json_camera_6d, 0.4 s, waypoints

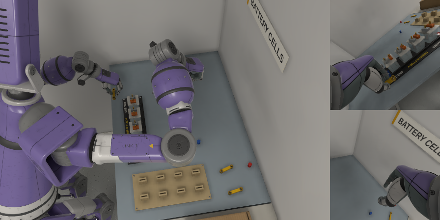R 90 -107 1103, 4 57 82, 90 -37 22, 19, tips 16 23 125, 15 70 125, 6 43 74, -10 40 66. L -235 -80 1404, 4 58 82, -100 6 0, 7, tips 15 -34 125, 23 -57 125, 7 -56 125, -10 -43 56. Base. Camera 1179, -4 -58 -82
{"right": {"position": [0.090, -0.107, 1.103], "rotation": [-0.429, -0.732, 0.530, 0.903, -0.371, 0.219], "gripper": 0.019, "thumb": [0.016, 0.023, 0.125], "index": [0.015, 0.070, 0.125], "middle": [0.006, 0.043, 0.074], "ring": [-0.010, 0.040, 0.066]}, "left": {"position": [-0.235, -0.080, 1.404], "rotation": [0.051, 0.815, -0.577, -0.998, 0.063, 0.001], "gripper": 0.007, "thumb": [0.015, -0.034, 0.125], "index": [0.023, -0.057, 0.125], "middle": [0.007, -0.056, 0.125], "ring": [-0.010, -0.043, 0.056]}, "base": [0.000, 0.000, 0.000]}

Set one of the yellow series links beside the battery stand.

{"right": {"position": [0.090, -0.107, 1.103], "rotation": [-0.436, -0.725, 0.533, 0.899, -0.378, 0.221], "gripper": 0.018, "thumb": [0.015, 0.023, 0.125], "index": [0.015, 0.071, 0.126], "middle": [0.006, 0.043, 0.074], "ring": [-0.010, 0.041, 0.065]}, "left": {"position": [-0.230, -0.072, 1.398], "rotation": [0.033, 0.816, -0.578, -0.999, 0.049, 0.012], "gripper": 0.000, "thumb": [0.016, -0.048, 0.120], "index": [0.022, -0.051, 0.123], "middle": [0.006, -0.048, 0.121], "ring": [-0.010, -0.043, 0.056]}, "base": [0.000, 0.000, 0.000]}
